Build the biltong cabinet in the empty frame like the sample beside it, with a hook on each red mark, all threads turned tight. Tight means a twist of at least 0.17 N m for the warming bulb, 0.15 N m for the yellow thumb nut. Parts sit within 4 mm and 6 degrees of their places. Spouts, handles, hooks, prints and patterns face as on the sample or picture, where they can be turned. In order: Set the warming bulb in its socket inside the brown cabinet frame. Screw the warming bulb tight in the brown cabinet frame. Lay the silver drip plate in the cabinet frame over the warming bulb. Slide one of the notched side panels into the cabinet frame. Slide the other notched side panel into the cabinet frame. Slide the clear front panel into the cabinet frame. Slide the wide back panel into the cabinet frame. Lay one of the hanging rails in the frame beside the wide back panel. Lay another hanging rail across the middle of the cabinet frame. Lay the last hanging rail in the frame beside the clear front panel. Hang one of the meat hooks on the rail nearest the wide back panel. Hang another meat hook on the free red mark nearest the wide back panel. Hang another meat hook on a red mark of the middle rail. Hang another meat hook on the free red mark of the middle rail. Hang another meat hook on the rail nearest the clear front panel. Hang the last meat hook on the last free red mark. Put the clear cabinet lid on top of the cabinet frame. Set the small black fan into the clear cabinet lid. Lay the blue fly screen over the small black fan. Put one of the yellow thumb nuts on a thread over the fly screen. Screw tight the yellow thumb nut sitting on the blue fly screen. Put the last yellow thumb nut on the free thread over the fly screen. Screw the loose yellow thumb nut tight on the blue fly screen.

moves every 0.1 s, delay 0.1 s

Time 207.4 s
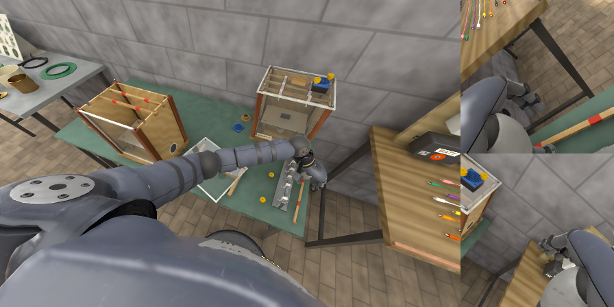C556 R619537305500600500536500593096t515488623i521606624m504606625r487607622l472604602e616503203 L577653312501600499407501537043t515482625i524425626m507424626r490460566l478461559e477606311 E521556

L502519500e505495503
L500509501500501500500e502497502
hold
hold
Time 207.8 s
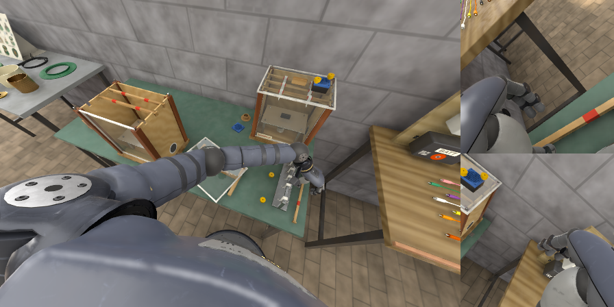C556 R619537305500600500536500593096t515488623i521606624m504606625r487607622l472604602e616503203 L579662312501600499410502543043t515482625i524425626m507424626r490460566l478461559e481603312 E521556

L499508500t500495500i500505500m500505500e500499501
L499515500t500494500m500506500e501497501
L499518500i500506500m500506500e503497501
L500517500500501499500t500495500i500506500m500506500e504497500
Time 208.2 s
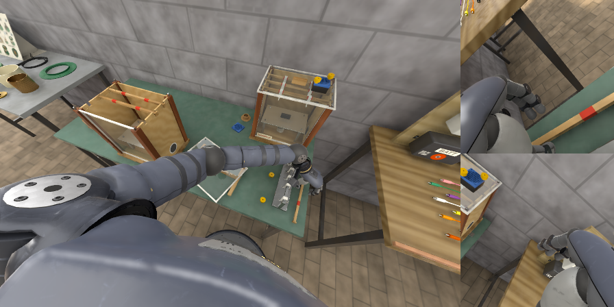C556 R619537305500600500536500593096t515488623i521606624m504606625r487607622l472604602e616503203 L579665312501600499410502543035t515479625i524428626m507428626r490460566l478461559e481602312 E521556

L500515500t500495500i500506500m500506500e504498499
L500511500t500495500i500506500m500506500e503499498
R499500500 Lt500495500i500506500m500506500
Lt500495500i500506500m500506500
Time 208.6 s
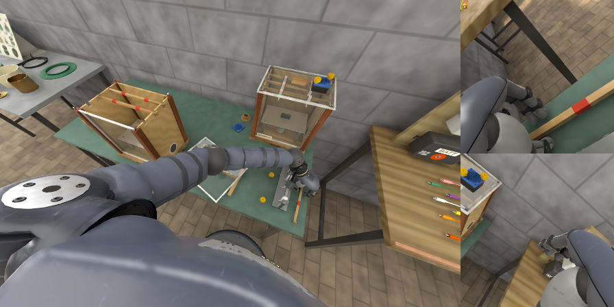C556 R619537305500600500536500593096t515488623i521606624m504606625r487607622l472604602e616503203 L579672312502600499410502543023t515473625i524435626m507435626r490460566l478461559e483601312 E521556

Lt500495500i500506500m500506500
Lt500494500i500506500m500506500
Lt500494500i500506500m500506500
L500501500t500494499i500507499m500506499
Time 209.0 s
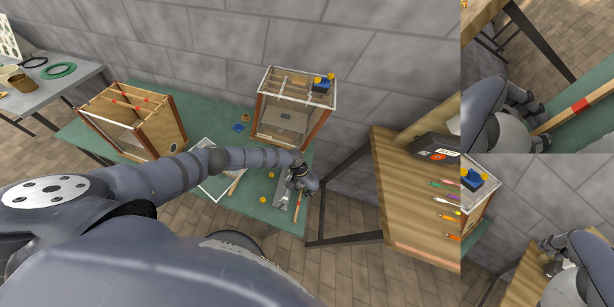C556 R619537305500600500536500593096t515488623i521606624m504606625r487607622l472604602e616503203 L579672312502600499410502543010t515468625i524443626m507443626r490460566l478461559e483601312 E521556

Li500503499m500502499
Lt501489496i499504498m499504497r500499498l501499498
Lt501482494i498506497m499506496r500500497
Lt502482494i498507497m499507496r500500497l501499497
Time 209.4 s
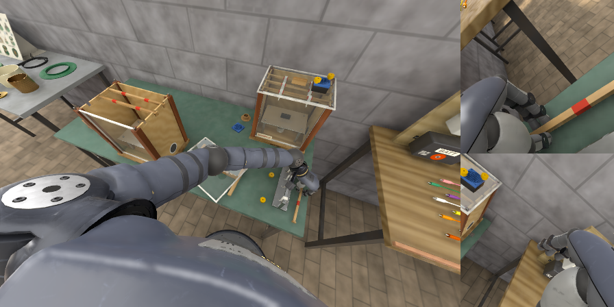C556 R619537305500600500536500593096t515488623i521606624m504606625r487607622l472604602e616503203 L579672312502600499410502543007t515466625i524445626m507445626r490460566l478461559e483601312 E521556

Li498509497m499508496r500500497
Lr500500497l501500498
Lr500500497l500500498
Lr500500497l500500498
hold
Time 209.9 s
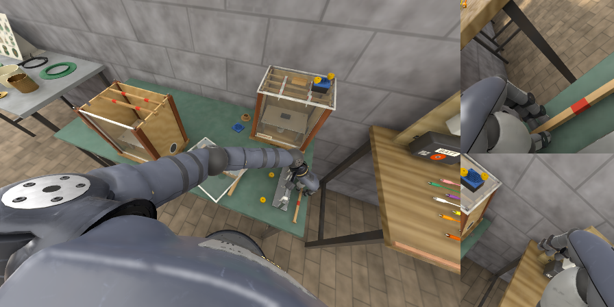C556 R619537305500600500536500593096t515488623i521606624m504606625r487607622l472604602e616503203 L579672312502600499410502543005t515465625i524446626m506445625r490460561l479460555e483601312 E521556

Lr500499497l500499498e499505495
Le499511490
Le499513487
Lr500499498l500499498e500513486
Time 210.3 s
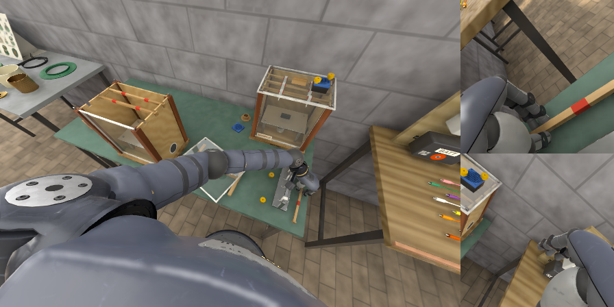C556 R619537305500600500536500593096t515488623i521606624m504606625r487607622l472604602e616503203 L579672312502600499410502543005t515465625i524446626m506445625r490459558l478459553e483603310 E521556

Le501512485
Le502511485
Lr499498499
hold
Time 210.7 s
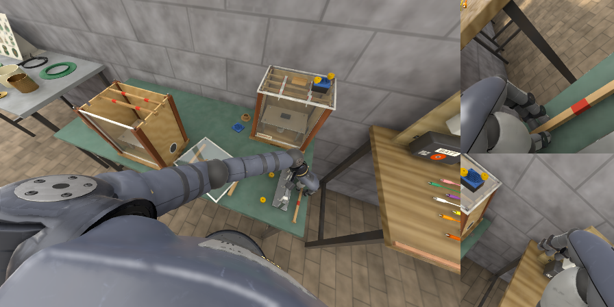C556 R619537305500600500536500593096t515488623i521606624m504606625r487607622l472604602e616503203 L579672312502600499410502543005t515465625i524446626m506445625r490458556l478458551e483608304 E521556

hold
L500492500
L499482501e493493513
L497469502e488485526
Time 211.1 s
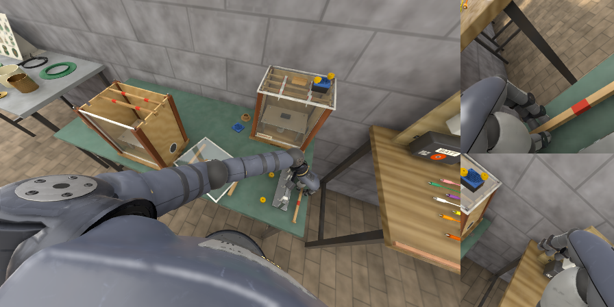C556 R619537305500600500536500593096t515488623i521606624m504606625r487607622l472604602e616503203 L579670312502600499410502543005t515465625i524446626m506445625r489457556l478458551e483609304 E521556

L493460503e483478534
L485455505500500500500e477474538
L476455508e471478534
L466460511e464486526
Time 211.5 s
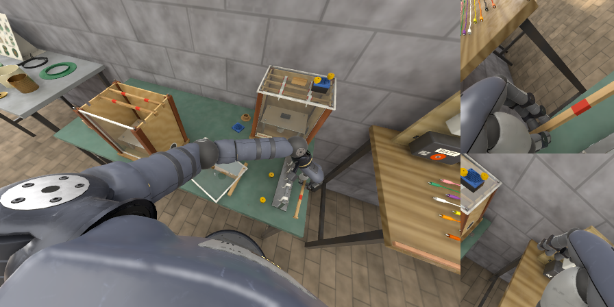C556 R619537305500600500536500593096t515488623i521606624m504606625r487607622l472604602e616503203 L574653314502600500410502543005t515465625i524446626m506445625r489457556l478458551e476601317 E521556

L459466514
L454473516499497500500
L451479517500494501500e451500508
L450482517500492501500e450500505
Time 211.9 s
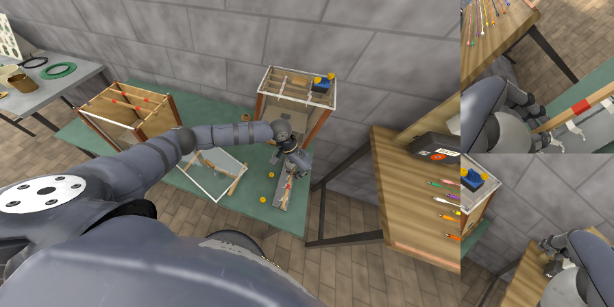C556 R619537305500600500536500593096t515488623i521606624m504606625r487607622l472604602e616503203 L556639320503600500409502541005t515465625i524446626m506445625r489457556l478458551e458596327 E521556

L450482515499491500500e449495504
L450480514499490500500e449491502
L451478513500489501500
L451477512500488501500
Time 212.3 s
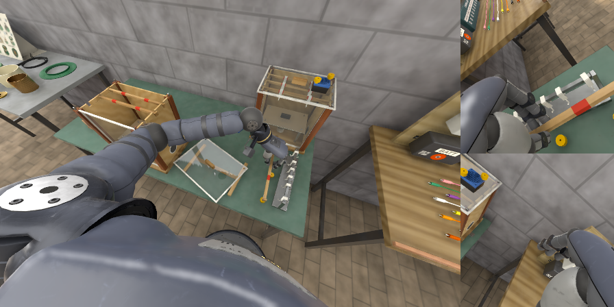C556 R619537305500600500536500593096t515488623i521606624m504606625r487607622l472604602e616503203 L535631326503600500404503527005t515465625i524446626m506445625r489457556l478458551e436594328 E521556

L451476511500488500500
L452475510500487500500t502483494i497509496m500507497
L453474509499487501500
L453474509499486501500
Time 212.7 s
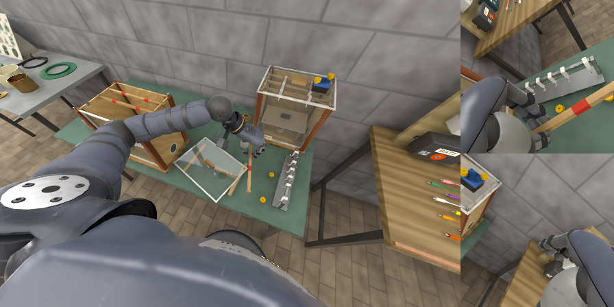C556 R619537305500600500536500593096t515488623i521606624m504606625r487607622l472604602e616503203 L514620331503600501400503508005t515465625i523446626m506445625r489457556l478458551e414588325 E521556

L453474509500485500500
L453474508500485500500
L452474508499485501500
L452475510500484501500
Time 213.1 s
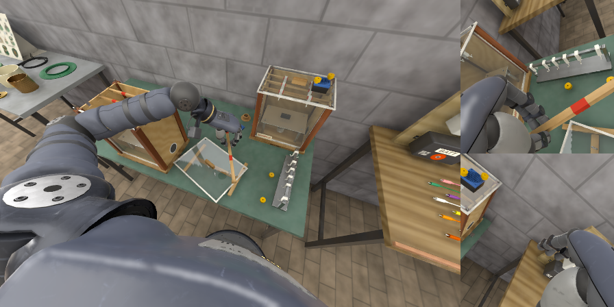C556 R619537305500600500536500593096t515488623i521606624m504606625r487607622l472604602e616503203 L493609335503600501401503486005t515465624i523445626m506445625r489457556l478458551e394577318 E521556

L452476511500484500500
L451477511500484500500
L450478511500484500500
L451480512499484500500
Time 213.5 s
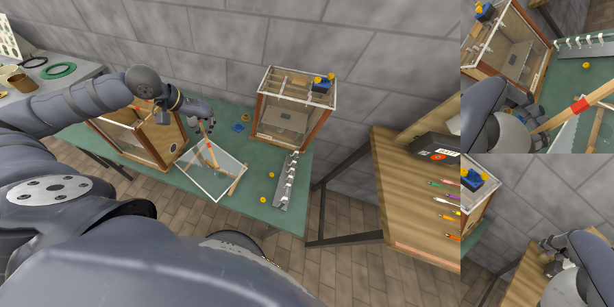C556 R619537305500600500536500593096t515488623i521606624m504606625r487607622l472604602e616503203 L472598340502600502407503463005t515465624i523445626m506445625r489457556l478458551e377561303 E521556

L451481513499484500500
L450481514500485501500
L449482514500485501500e490467459
L449484515500485500500
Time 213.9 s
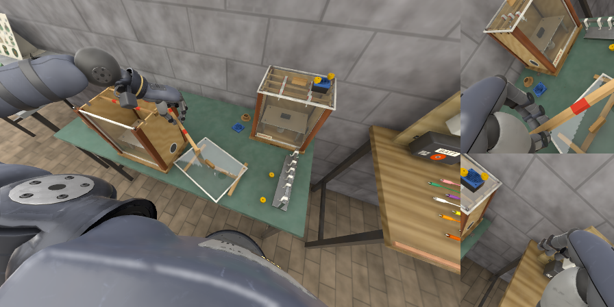C556 R619537305500600500536500593096t515488623i521606624m504606625r487607622l472604602e616503203 L451590345502600501418502442005t515465624i523445626m506445625r489457556l478458551e368542285 E521556

L449485515500485500500
L449486515500485500500
L450486516500486500500
L449488516500487501500
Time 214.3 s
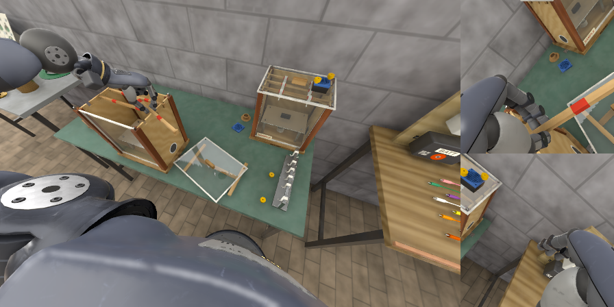C556 R619537305500600500536500593096t515488623i521606624m504606625r487607622l472604602e616503203 L429583352502600502434503425005t515465624i523445626m506445625r489457556l478458551e366532270 E521556

L448490517500487501500
L448495517500488500500
L449499516500489500500
L451507515500490501500
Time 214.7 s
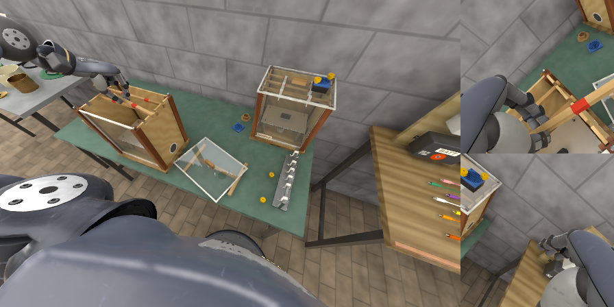C556 R619537305500600500536500593096t515488623i521606624m504606625r487607622l472604602e616503203 L406580359502600502448503414005t515465624i523445626m506445625r489457556l478458551e366529264 E521556

L456516514500491501500
L467524511500492501500
L479529507500494500500
L490526503500496500500
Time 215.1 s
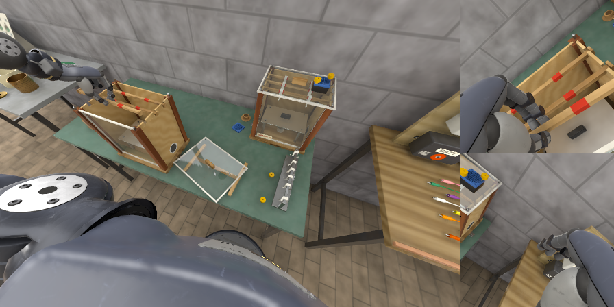C556 R619537305500600500536500593096t515488623i521606624m504606625r487607622l472604602e616503203 L389588365501600502460502408005t515465624i523445626m506445625r489457556l478458551e366531265 E521556

L497518501
L500509500500499501500
hold
hold
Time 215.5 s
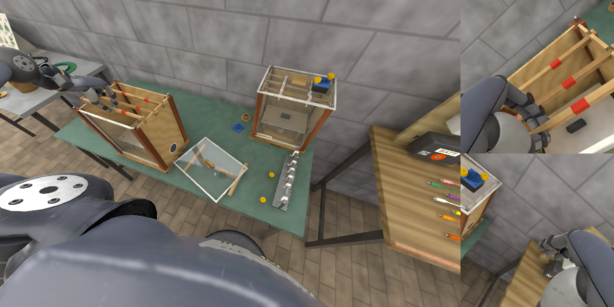C556 R619537305500600500536500593096t515488623i521606624m504606625r487607622l472604602e616503203 L388594365501600502463502407005t515465624i523445626m506445625r489457556l478458551e365532266 E521556

hold
L500500500
L500502499t501483495i499509497
L500503499
L500504499
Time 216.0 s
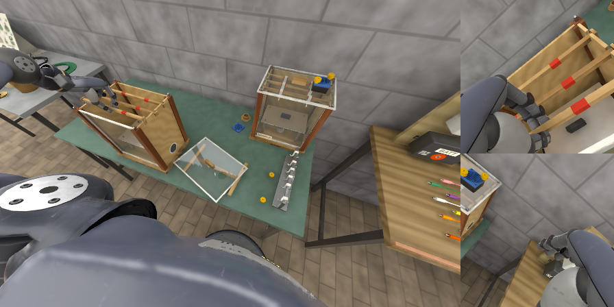C556 R619537305500600500536500593096t515488623i521606624m504606625r487607622l472604602e616503203 L388595365501600502463502407005t515465625i523445626m506445626r489457556l478458551e365531266 E521556

L500504500
L500504500
L500503501
L500503501
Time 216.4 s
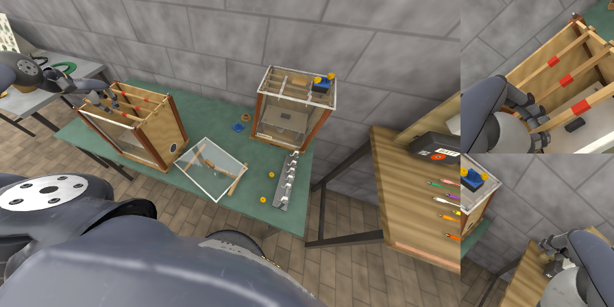C556 R619537305500600500536500593096t515488623i521606624m504606625r487607622l472604602e616503203 L388596365501600502463502407005t514465625i523446626m506445626r489457556l478458551e365532266 E521556

L501503501
L501504501
L501506502
L500508501
L500510500
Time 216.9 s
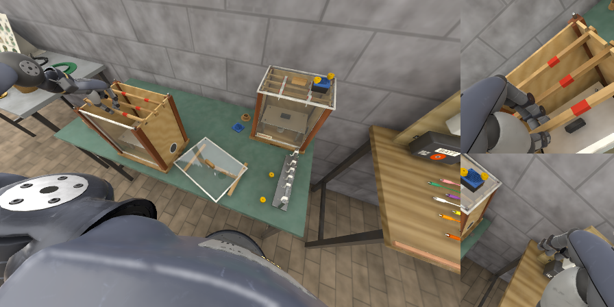C556 R619537305500600500536500593096t515488623i521606624m504606625r487607622l472604602e616503204 L388597366501600502463502407005t514465625i523446626m506445625r489457556l478458551e365532267 E521556

L499509500
L499507500t502487495m499507497
L499503499i499506498
hold
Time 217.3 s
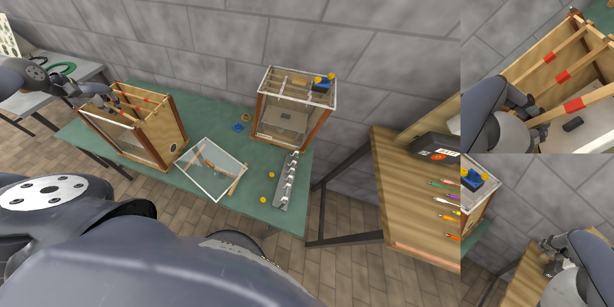C556 R619537305500600500536500593096t515488623i521606624m504606625r487607622l472604602e616503203 L388600366501600502462502407000t515457623i523450624m506449624r489457556l478458551e365533267 E521556

Lt502490496
Lm500505498
hold
L500499500
L500498500t502489496
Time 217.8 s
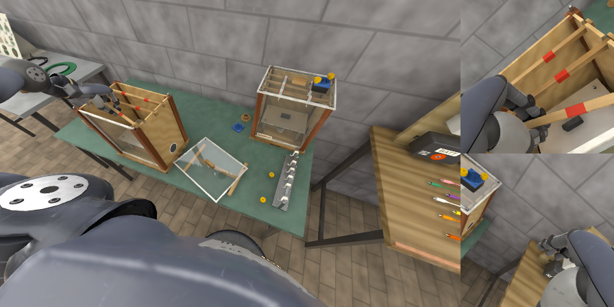C556 R619537305500600500536500593096t515488623i521606624m504606625r487607622l472604602e616503203 L388601365501600502463502407000t515457623i523450625m506450624r489457556l478458551e365533267 E521556

L500497500499498501500
L500498500498496501500
L501499499497495502500
L500500499495493503500
